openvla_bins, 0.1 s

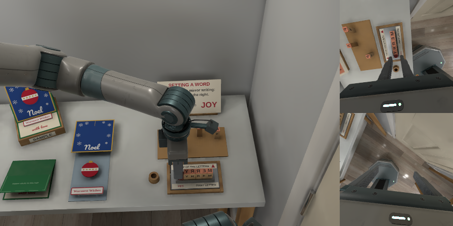R 62 340 731, 3 65 76, 46 66 -59, 128. L 22 153 1107, 3 65 76, 2 76 -65, 28. Base. Camera 1007, -3 -65 -76

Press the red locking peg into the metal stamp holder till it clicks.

128 128 128 128 128 128 255 128 128 128 128 128 128 57 128 128 128
